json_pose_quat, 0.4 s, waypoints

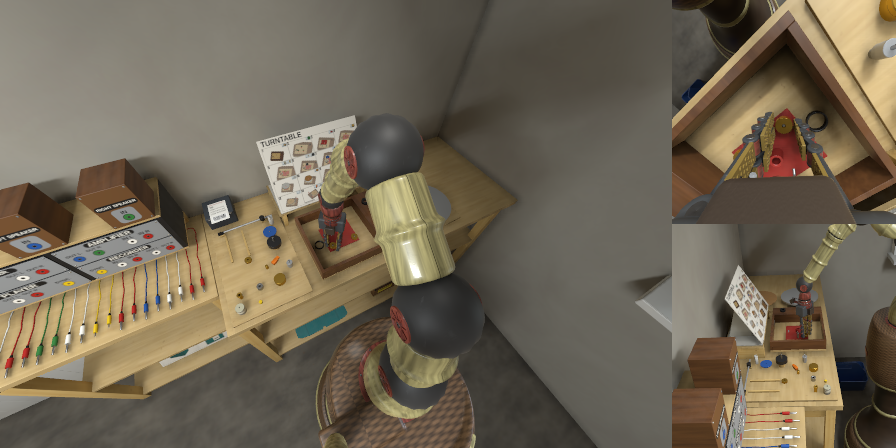R 526 -41 64, 0 0 -100, 57 82 -1, 31. Base. Camera 45 161 899, 54 -24 -80, -41 -91 0
{"arm": {"position": [0.526, -0.041, 0.064], "rotation": [0.001, -0.301, -0.954, 0.002], "gripper": 0.031}, "base": [0.000, 0.000, 0.000]}

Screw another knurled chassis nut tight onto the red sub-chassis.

{"arm": {"rotation": [0.002, -0.301, -0.953, 0.003], "gripper": 0.021}}
